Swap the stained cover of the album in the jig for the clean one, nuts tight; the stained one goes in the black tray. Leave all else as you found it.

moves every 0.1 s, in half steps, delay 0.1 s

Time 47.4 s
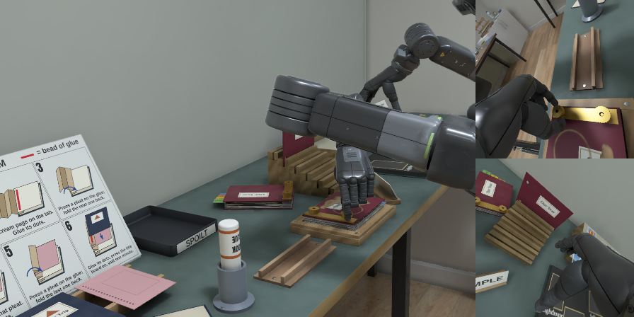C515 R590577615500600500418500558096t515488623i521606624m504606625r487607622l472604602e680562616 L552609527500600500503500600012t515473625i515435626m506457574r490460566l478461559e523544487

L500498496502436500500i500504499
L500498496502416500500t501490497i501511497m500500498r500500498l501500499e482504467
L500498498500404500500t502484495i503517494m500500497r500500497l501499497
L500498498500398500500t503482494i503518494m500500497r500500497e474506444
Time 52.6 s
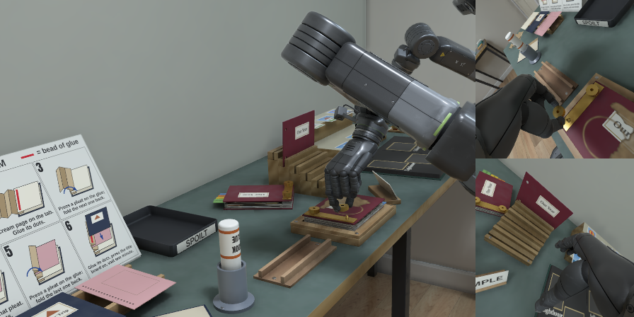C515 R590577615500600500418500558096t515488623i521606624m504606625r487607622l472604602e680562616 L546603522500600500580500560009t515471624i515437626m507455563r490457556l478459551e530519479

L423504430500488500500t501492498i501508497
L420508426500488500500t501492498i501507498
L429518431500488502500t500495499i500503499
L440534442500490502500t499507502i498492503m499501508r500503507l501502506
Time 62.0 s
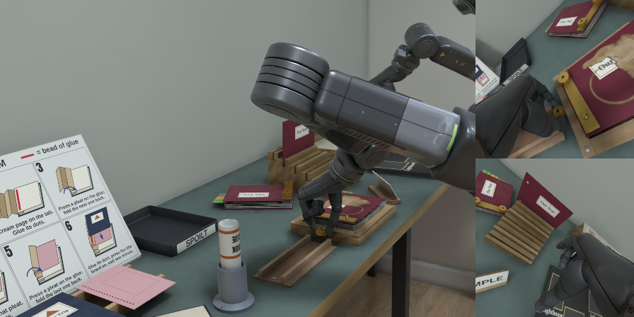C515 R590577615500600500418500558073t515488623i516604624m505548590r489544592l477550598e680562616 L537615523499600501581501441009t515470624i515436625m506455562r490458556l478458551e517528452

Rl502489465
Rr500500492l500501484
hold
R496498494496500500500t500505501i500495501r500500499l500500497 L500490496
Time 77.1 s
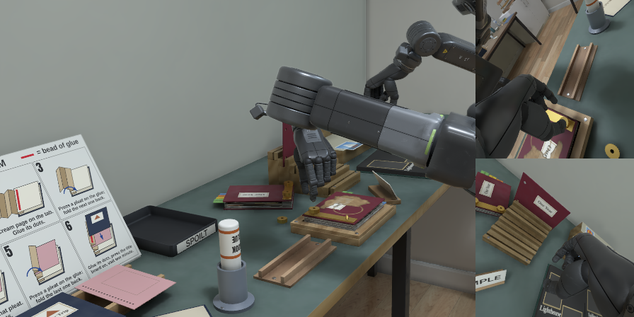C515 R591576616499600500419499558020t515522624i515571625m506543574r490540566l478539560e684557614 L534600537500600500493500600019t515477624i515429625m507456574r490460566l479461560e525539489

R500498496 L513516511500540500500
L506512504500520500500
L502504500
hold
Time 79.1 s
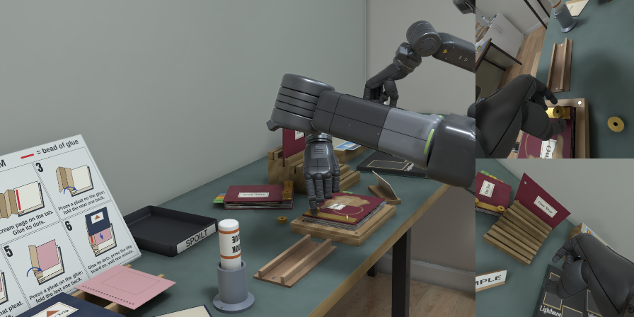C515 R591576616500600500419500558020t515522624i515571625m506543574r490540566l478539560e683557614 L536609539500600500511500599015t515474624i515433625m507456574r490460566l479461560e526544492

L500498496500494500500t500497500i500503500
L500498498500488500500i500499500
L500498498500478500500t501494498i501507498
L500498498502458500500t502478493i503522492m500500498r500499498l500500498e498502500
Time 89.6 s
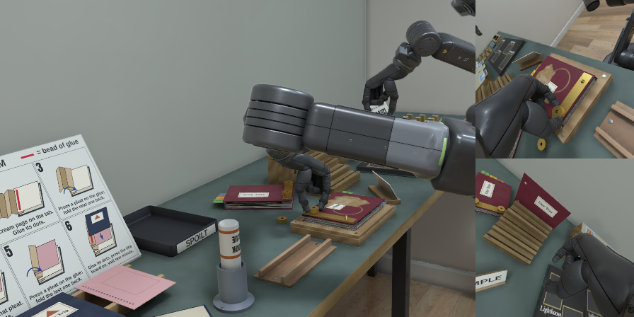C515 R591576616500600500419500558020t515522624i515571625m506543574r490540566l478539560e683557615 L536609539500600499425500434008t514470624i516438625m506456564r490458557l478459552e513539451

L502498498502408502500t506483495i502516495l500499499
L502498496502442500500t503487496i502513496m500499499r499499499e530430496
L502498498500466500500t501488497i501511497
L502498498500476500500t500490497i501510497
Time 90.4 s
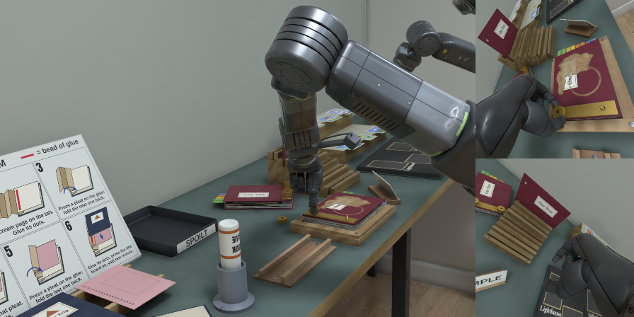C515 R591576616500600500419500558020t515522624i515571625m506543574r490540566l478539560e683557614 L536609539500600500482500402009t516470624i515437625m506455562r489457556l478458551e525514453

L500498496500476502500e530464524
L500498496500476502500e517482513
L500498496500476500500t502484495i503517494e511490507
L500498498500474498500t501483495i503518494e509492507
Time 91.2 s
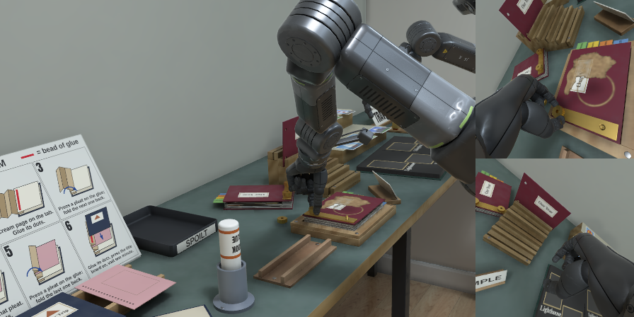C515 R591576616500600500419500558020t515522624i515571625m506543574r490540566l478539560e683557615 L536609538500600500518500402009t515470624i515437625m506455562r489457556l478458551e527512454

L500498498500476500500i503518494
L502498498500476500500t502483495i503517494
L502498498500454500500
L500498498500420500500t502484495i503516494
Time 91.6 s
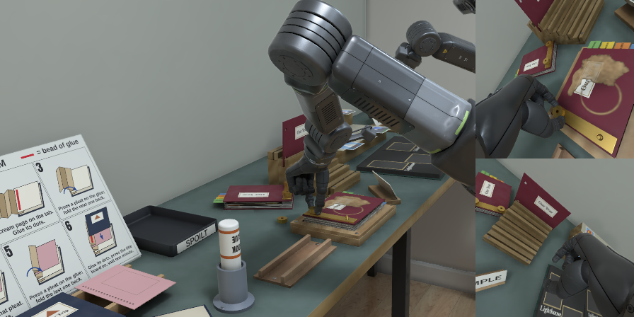C515 R591576616500600500419500558020t515522624i515571625m506543574r490540566l478539560e683557614 L536609538501600500541499409009t515470624i516437625m506455562r489457556l478458551e525515454

L500498498500398500500e505512568
L502498498500394502500
L502496498500392502500t502482495i502517494
L502496500500392500500t502480494i503518493e510534585
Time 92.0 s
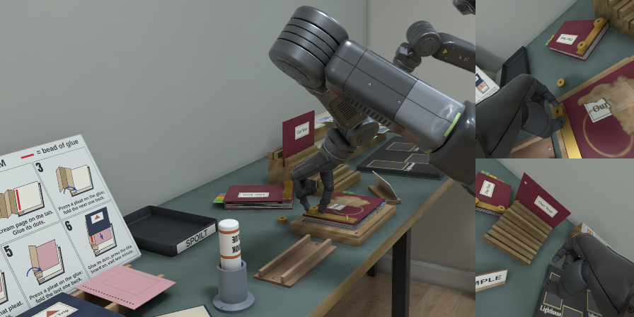C515 R591576616500600500419500558020t515522624i515571625m506543574r490540566l478539560e683557615 L536609538500600501593500464009t515471624i516438625m506455562r489457556l478458551e528517471

L502498498500390500500t502480493i503519493e485574571
L500500496498390498500
L500498496498402498500
L502498498498420500500e522514549
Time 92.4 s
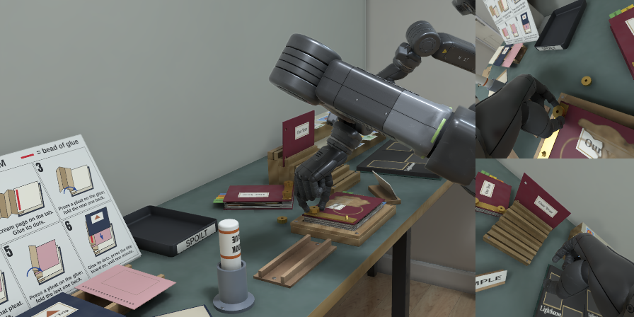C515 R591576616500600500419500558020t515522624i515571625m506543574r490540566l478539560e683557615 L535609539500600500591500541009t515470624i516438625m506455562r489457556l478458551e527529485

L504498498500442500500
L502496498500464500500
L500498496500482500500t503481494i503518493
hold
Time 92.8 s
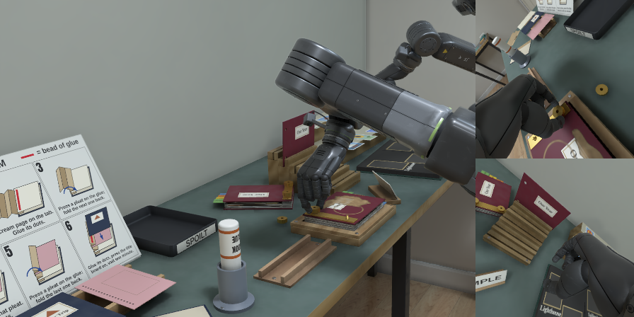C515 R591576616500600500419500558020t515522624i515571625m506543574r490540566l478539560e683557615 L536609538500600500574500567009t515470624i516438625m506455562r489457556l478458551e529530489

hold
Lt503482494
L500496498500502500500t501491498i501509498
L500496500500506500500t499500500i499500500
L500498498500512500500t500501500i500499500
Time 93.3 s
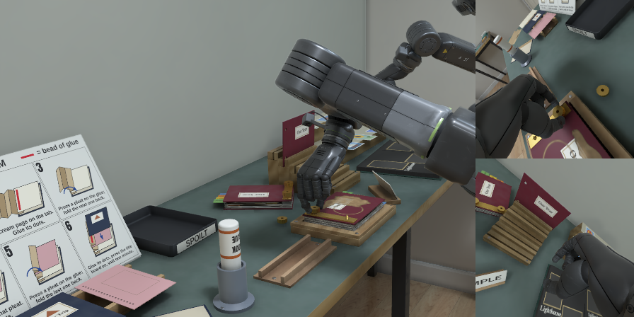C515 R591576616500600500419500558020t515522624i515571625m506543574r490540566l478539560e683557615 L536609539500600500575500566010t515471624i516437625m506455562r489457556l478458551e529530489

L502498498502522500500t500501500i500499500
L500498498502542500500t500502500i500499500
L500498498500564500500t500503500i501497500e492482473
L500498496500588500500t500504500i500495500m500501505r500502503l500500502
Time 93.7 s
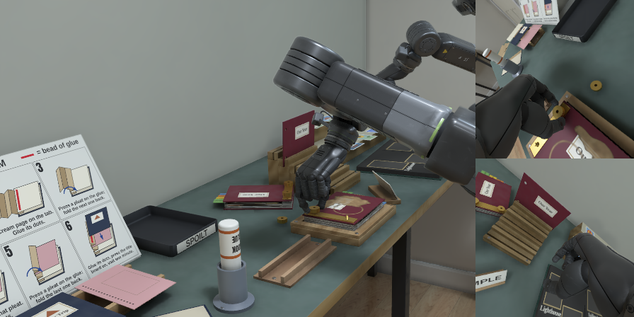C515 R591576616500600500419500558020t515522624i515571625m506543574r490540566l478539560e683557615 L536609539500600500592500540014t515474624i516434625m506455562r489457556l478458551e528528485

L500498496500602500500m500502507r500502506l501502505
L502500496500604500500t500502500i499497500m500502507r501502506l500501503e470490424
L502498498502604500500m500500506r500500502l501502505
L500496498502606500500m500499505r500500502e469506402
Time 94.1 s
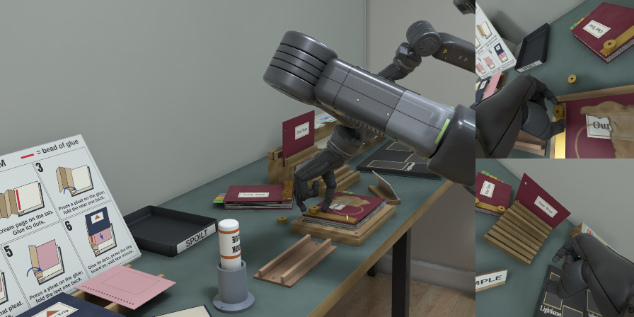C515 R591576616500600500419500558020t515522624i515571625m506543574r490540566l478539560e683557615 L536609539500600500593500463018t515477624i516429625m506457571r490460562l478460556e522526468

L500498498500608500500m500500502r500500502
L500498498500604500500m500500502r500500502l500500502e479516407
L500500496500600498500r500500502e492502424
L500498498502584498500r500500502e502490452
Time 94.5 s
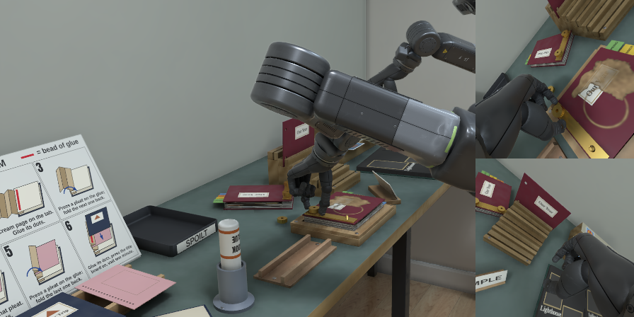C515 R591576616500600500419500558020t515522624i515571625m506543574r490540566l478539560e683557615 L536609538500600499540499408019t515477624i516429625m506457574r490460564l478461559e517528450

L500496498502566500500
L498496498502556500500r500500501
L498498500500554500500e487528483
L498498500500556500500e472570480
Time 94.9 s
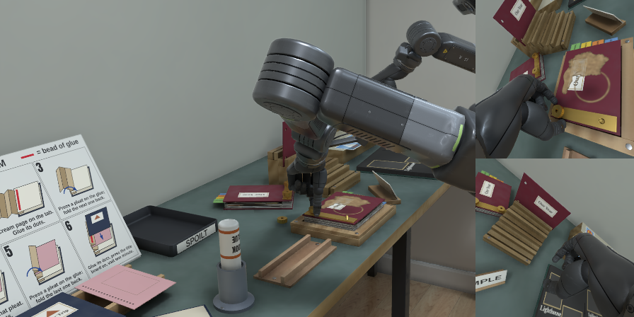C515 R591576616500600500419500558020t515522624i515571625m506543574r490540566l478539560e683557614 L536609539500600500495499400019t515477624i516429625m506457574r490460566l478461560e517529445

L498500498500560500500e468594480
L500500496502562500500e473598490
L502496496502570500500e479602508
L500500496500586500500
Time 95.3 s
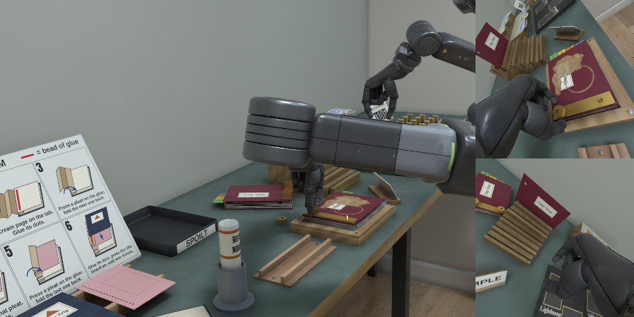C515 R591576616500600500419500558020t515522624i515571625m506543574r490540566l478539560e683557615 L536609538500600500450500413019t515477624i516429625m506457574r490460566l478461560e511550443

L498500498500598500500
L502496500500606500500
L504498498500608500500e509522594
L502498498502610500500
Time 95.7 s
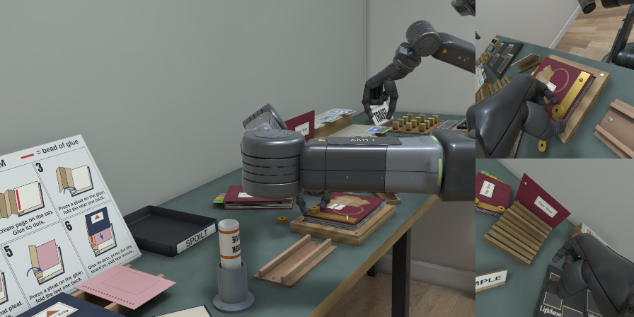C515 R591576616500600500419500558020t515522624i515571625m506543574r490540566l478539560e683557615 L536609538501600500404501472019t515477624i516429625m506457574r490460566l478461560e511560459

L500500498500608502500e523494601
L500500498500608502500e529484598
L500498498500608502500e535480590
L500500498500608504500e538464581
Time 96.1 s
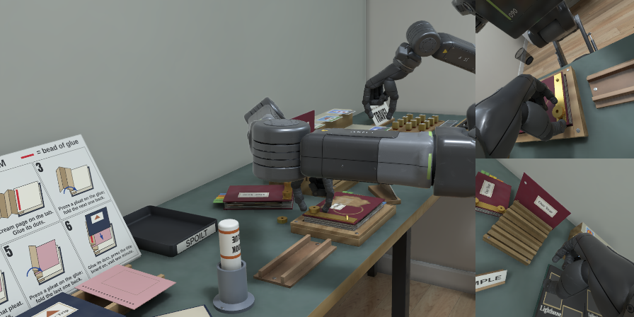C515 R591576616500600500419500558020t515522624i515571625m506543574r490540566l478539560e683557614 L536609539502600501414501550019t515477624i516429625m506457574r490460566l478461560e517558478

L500498498500608504500e539450569
L498498496500610504500e536452557
L498498496500602502500e531454540
L500498498500586502500
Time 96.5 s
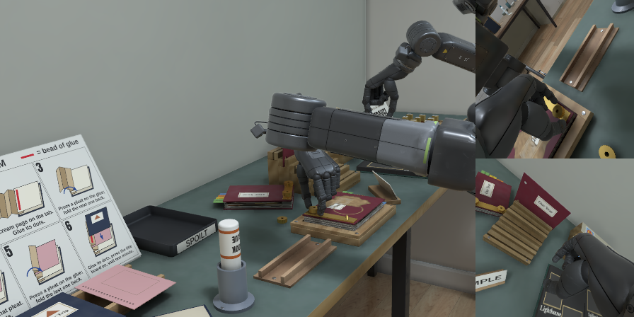C515 R591576616500600500419500558020t515522624i515571625m506543574r490540566l478539560e683557614 L536609539501600500475500597019t515477624i516429625m506457574r490460566l478461560e524548490

L500496498500566502500
L500498498500544500500e507490508
L500498498500524500500t500496500i499504500
L500498498500506500500
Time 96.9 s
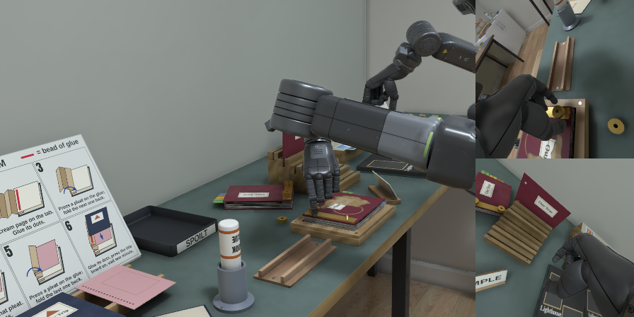C515 R591576616500600500419500558020t515522624i515571625m506543574r490540566l478539560e683557615 L536609539500600500511500599017t515476624i515430625m506457574r490460566l478461560e525545491

L500498496500494500500t500496500i500505500
L500498496500486500500t500496500i500505500
L500498498500472500500
L502498498500450500500t501493498i501508498m500500499r500500499l501500499e498508498
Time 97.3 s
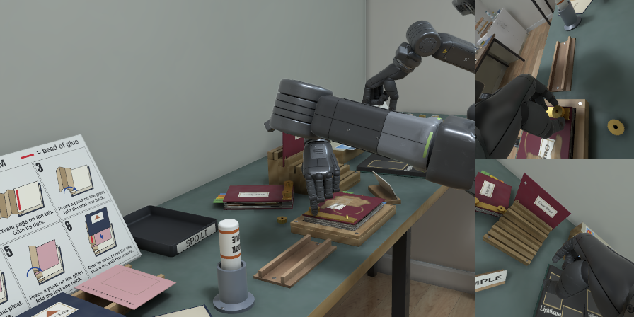C515 R591576616500600500419500558020t515522624i515571625m506543574r490540566l478539560e683557615 L536609539500600500500500600011t514472624i515435626m506457574r490460566l478461560e525546491

L502498496500428500500t503479493i504521492m500500497r500500497l501500497
L500498496500408500500t504470487i506530486e484510477
L500498498500398500500t504472489i505527488m500500497r500500497l501500497
L500498498500394502500t504471488i505528487m500500497r500500497e472506450
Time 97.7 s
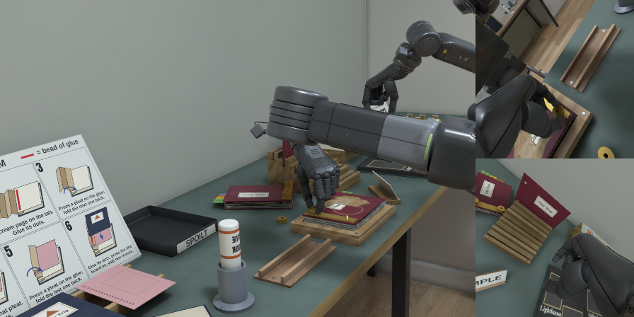C515 R591576616500600500419500558020t515522624i515571625m506543574r490540566l478539560e683557615 L536609539500600500440500580007t514469624i515437625m507457571r490460563l479461557e522549486

L500498496502392500500t504473489i505527488m500500497r500500497l500500498
L500496496502392500500t504475491i505525490m500500497r500500497l500500498e466498422
L500498496500392500500t504478492i504522491m500500497l500500498
L500498498500394500500t504480493i503520493m500500497r500499497l500499498e475490412
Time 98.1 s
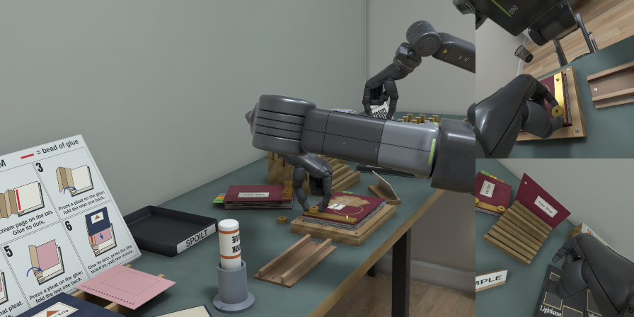C515 R591576616500600500419500558020t515522624i515571625m506543574r490540566l478539560e683557614 L536609539500600500402500520007t514469624i515437625m507457568r490460560l479461554e516549475

L500496498502394500500t504483494i503517494m500500497l500499498e483478407
L502498496502392502500t504484495i502516495m500500497
L502498496502396502500t503485496i503516495m500499498r500499499l500499499e502456420
L502498498502398500500t503484495i503517494l500499499
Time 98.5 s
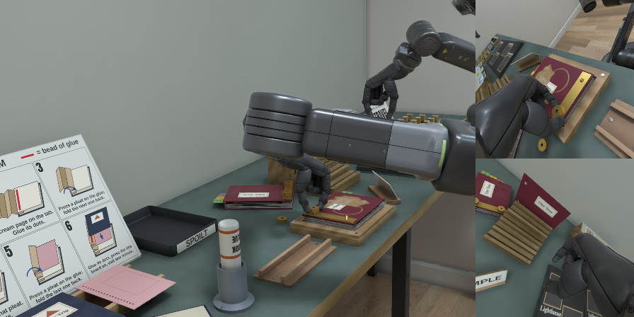C515 R591576616500600500419500558020t515522624i515571625m506543574r490540566l478539560e683557614 L536609539500600499423499436008t515470624i516437625m507456564r490459557l478459552e513542451

L502498498502408500500t503483495m500499499r499499499l500499499e526418466
L502498496502430500500
L502498498500454502500t503481494i502518494r500498499
L502498498500464502500i502519493
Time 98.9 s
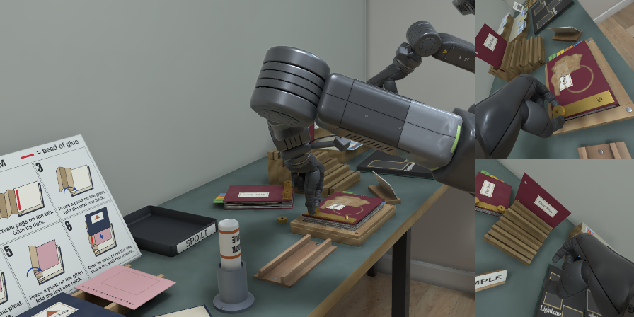C515 R591576616500600500419500558020t515522624i515571625m506543574r490540566l478539560e683557615 L536609539500600500467500406009t515470624i516437625m507455563r490458556l478458551e518526448

L502498498500464500500t504480493
L500498496500464500500t503481494i503518494
L500498496500466502500e553432542
L502498496500470502500e534460526
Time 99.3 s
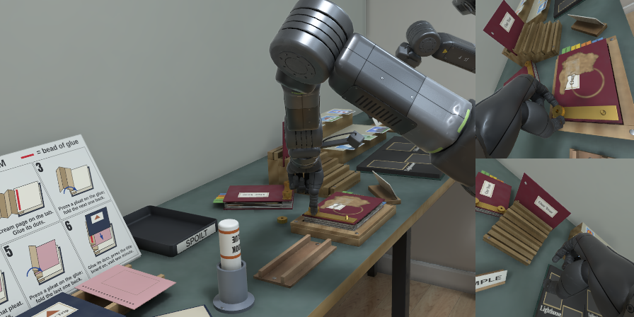C515 R591576616500600500419500558020t515522624i515571625m506543574r490540566l478539560e683557615 L536609539500600500493500400009t515470624i515437625m507455563r490457556l478458551e528511455

L502498496500474500500t503483494i503517494e517482513
L500498498500476498500
L500498498500476498500t503484495i503516495
L502498498500474500500
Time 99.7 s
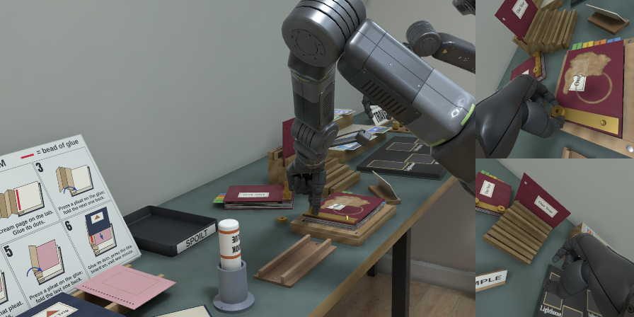C515 R591576616500600500419500558020t515522624i515571625m506543574r490540566l478539560e683557615 L536609538500600500511500401009t515470624i516437625m507455563r490457556l478458551e530509456

L502498498500474500500i502517494e471534482
L500496498500476500500
L500498498500476500500
L502498498500468500500
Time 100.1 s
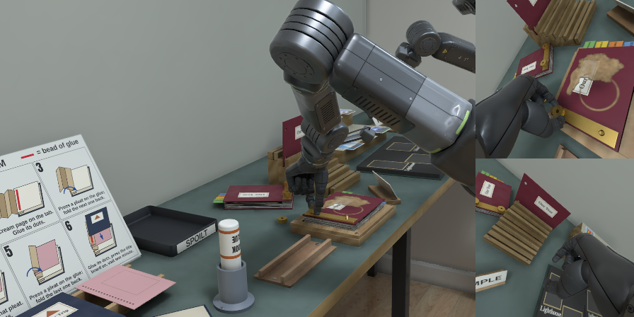C515 R591576616500600500419500558020t515522624i515571625m506543574r490540566l478539560e683557615 L536609538500600500530500405009t516470624i515437625m507455563r490457556l478458551e525515453

L502498498500438500500e498506528
L500498498500410500500e500512554
L502496500500396502500
L502498498500392500500
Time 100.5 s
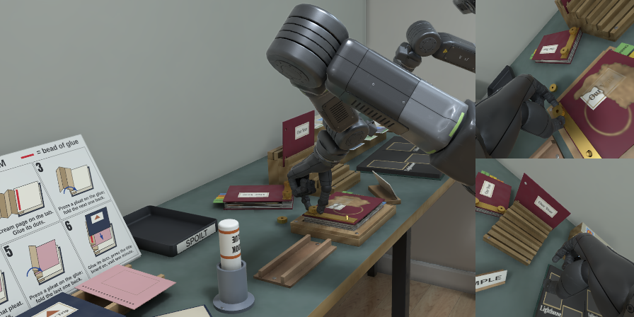C515 R591576616500600500419500558020t515522624i515571625m506543574r490540566l478539560e683557614 L536609539500600500579500438009t516470624i515437625m507455563r490457556l478458551e526517464

L502498498500392500500e519520589
L500498498500390500500e494560577
L500498498498390500500e487578571
L502498496498396500500
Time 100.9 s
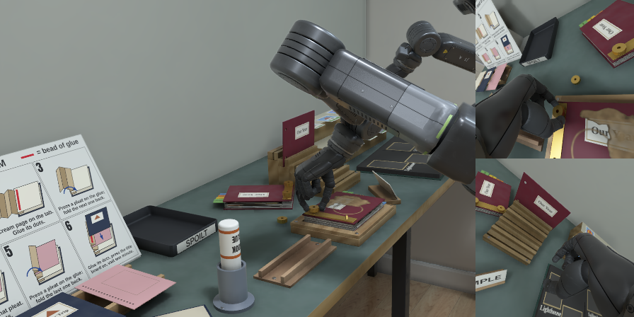C515 R591576616500600500419500558020t515522624i515571625m506543574r490540566l478539560e683557615 L535609539500600501599500515009t515470624i515437625m507455563r490457556l478458551e526527480

L502498496498412500500e520518553
L502498498498430500500
L502498498500452500500
L502498496500472498500
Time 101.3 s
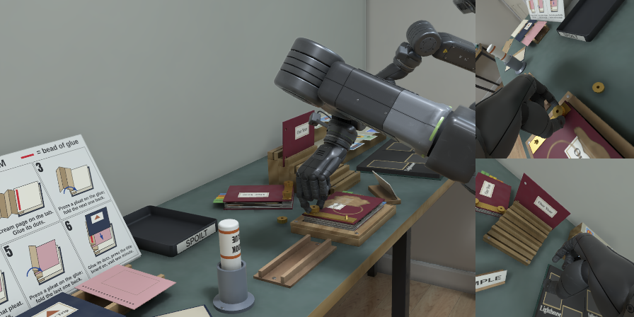C515 R591576616500600500419500558020t515522624i515571625m506543574r490540566l478539560e683557614 L536609539500600500578500563009t516470624i515437625m507455563r490457556l478458551e529530488

Lt502482495
L500498498500498500500
hold
hold
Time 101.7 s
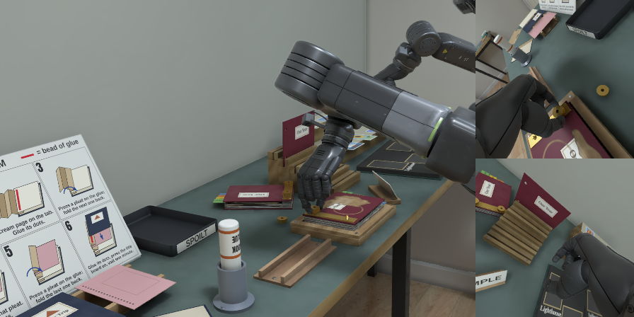C515 R591576616500600500419500558020t515522624i515571625m506543574r490540566l478539560e683557614 L536609538500600500574500567009t515470624i515437625m507455563r490457556l478458551e529531489

L500498498502502500500t501488497i502511497
L500498498502506500500t500497499i500503499e504492500
L500498498500512500500t500501500i500499500
L500498498500522500500t500501500i500499500
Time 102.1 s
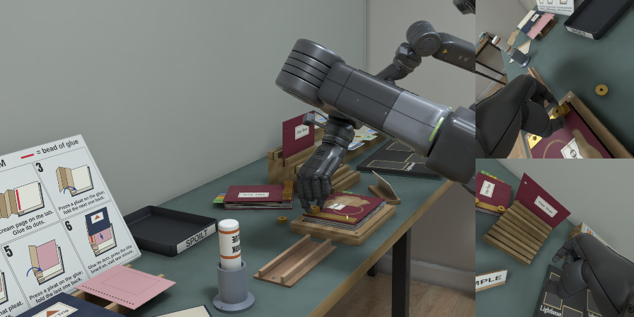C515 R591576616500600500419500558020t515522624i515571625m506543574r490540566l478539560e683557615 L536609539500600500576500565010t515471624i515436625m507455563r490457556l478458551e529530489

L500498498500544500500t500502500i500499500
L500498496500566500500t500502500i500498500
L502498496500586500500t500505500i500495500m500500502r500501502l500501501e483482453
L502496498502598500500m500501506r500502504l500501504
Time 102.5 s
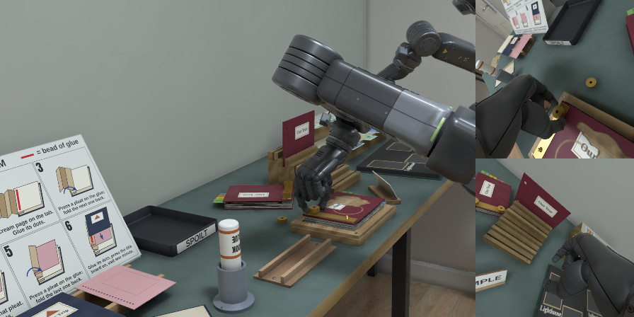C515 R591576616500600500419500558020t515522624i515571625m506543574r490540566l478539560e683557615 L536609539500600500598500522015t515474624i515433625m507455563r490457556l478459551e527527482

L500498498502606500500m500502507r500503505l500501503e470488420
L500498498500606500500m500501507r500501506l501501505
L502498496500606500500m499500505r500501504l500500503e469506404
L502498496500608500500r500500504l500500503
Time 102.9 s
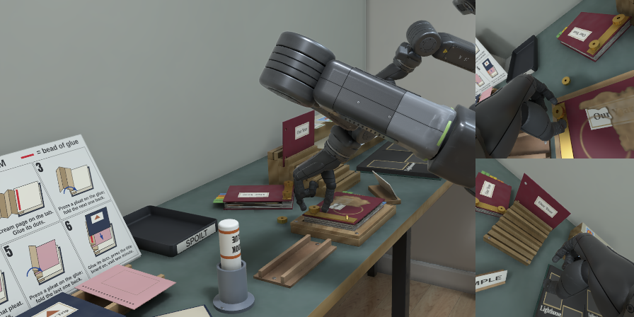C515 R591576616500600500419500558020t515522624i515571625m506543574r490540566l478539560e683557615 L536609539500600499584499445019t515477624i515429625m506457572r490460563l478460557e520526463

L500498498502606500500m500500502e479516405
L500500496502602500500m500499502r500500502l501501502e492504424
L498496498502584500500l501501502
L498496498500566498500
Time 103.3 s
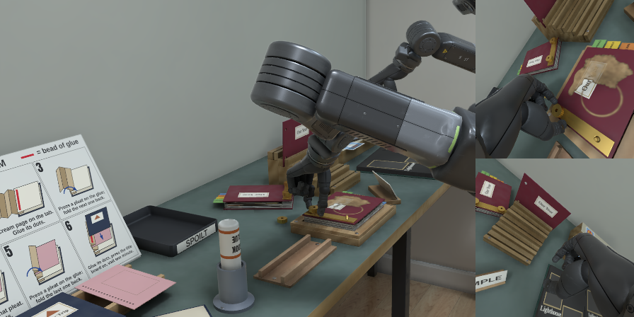C515 R591576616500600500419500558020t515522624i515571625m506543574r490540566l478539560e683557614 L536609538500600500525500403019t515477624i515429625m506456574r490460566l479461559e517527447

L498498498500556498500e501498486
L498498500502554500500e489526485
L498498500502556502500e475566482
L500500496500560500500e468594480
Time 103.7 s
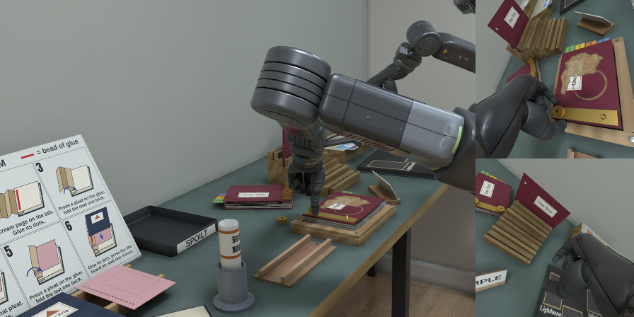C515 R591576616500600500419500558020t515522624i515571625m506543574r490540566l478539560e683557614 L536609539500600500484500401020t515477624i515429625m506456574r490460566l479461560e515533443

L500498496500560500500e473596492
L500498498502568500500e479602508
L502498498500586500500
L500500496500598500500
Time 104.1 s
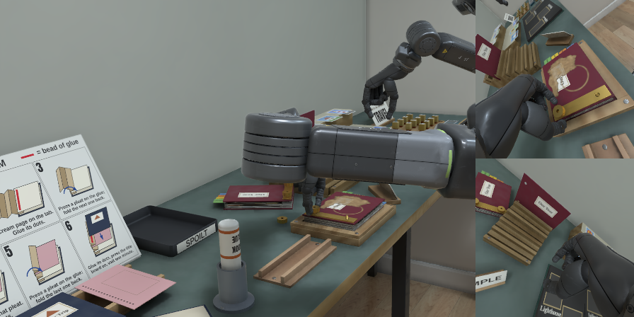C515 R591576616500600500419500558020t515522624i515571625m506543574r490540566l478539560e683557615 L536609538500600499435500424020t515477624i515429625m506456574r490460566l479461560e510554446

L502496500502604500500
L502498498500608502500
L502498498500610502500e517510601
L502500498500608502500e523490601
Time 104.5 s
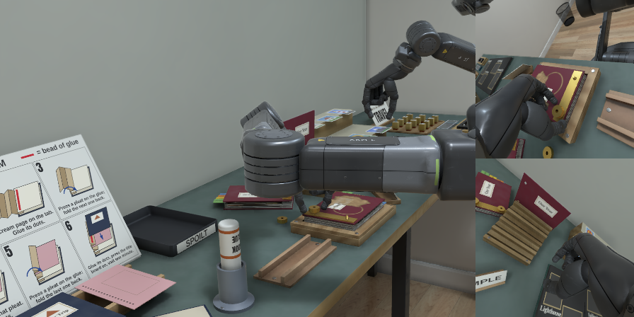C515 R591576616500600500419500558020t515522624i515571625m506543574r490540566l478539560e683557614 L536609539500600500400500492020t515477624i515429625m506456574r490460566l479461560e512560464

L502500498500610502500
L500500498500608502500e533484590
L498498498500606502500e536462580
L498496496500608504500e539444571
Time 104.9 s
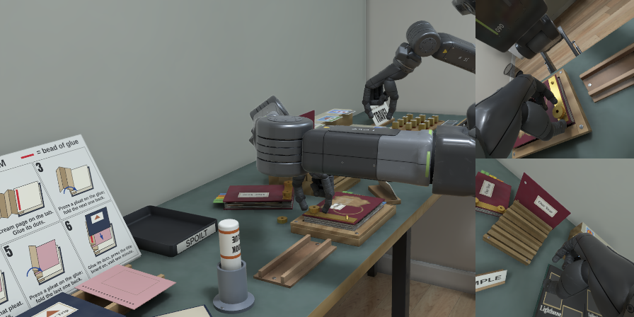C515 R591576616500600500419500558020t515522624i515571625m506543574r490540566l478539560e683557615 L536609539502600501426500567020t515477624i515429625m506456574r490460566l479461560e518556482

L500496496500608504500e538444557
L500496498500600502500e531456538
L498500498500584502500
L498498496500564502500e511484513
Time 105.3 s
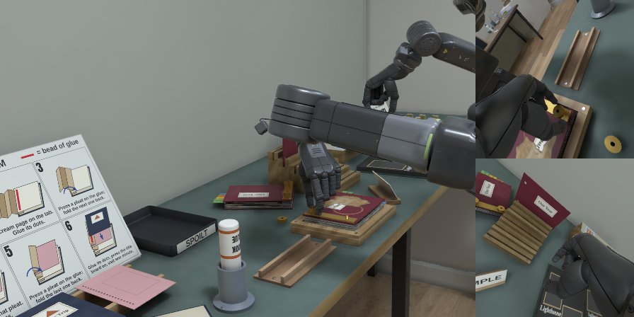C515 R591576616500600500419500558020t515522624i515571625m506543574r490540566l478539560e683557615 L536609539500600500490500599020t515477624i515429625m506456574r490460566l479461560e524547490

L500498498500544502500
L502498498500524500500t500496500i500504500
L502498498500506500500t500495500i500505500
L500498498500494500500i500505500
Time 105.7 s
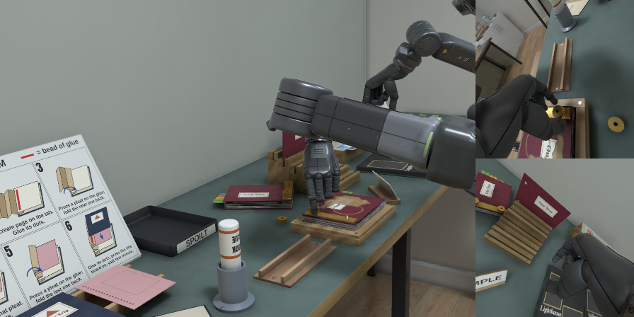C515 R591576616500600500419500558020t515522624i515571625m506543574r490540566l478539560e683557615 L536609539500600500511500599015t515474624i515432625m506456574r490460566l479461560e525545491

L500498496500486500500t500496500i500505500
L500498496500472500500t500499500i500502500
L500498498500450500500t501487497i502514496m500500498r500500499l500500499e498508498
L500498498500428500500t503473490i504526489m500500497r500500497l500500497
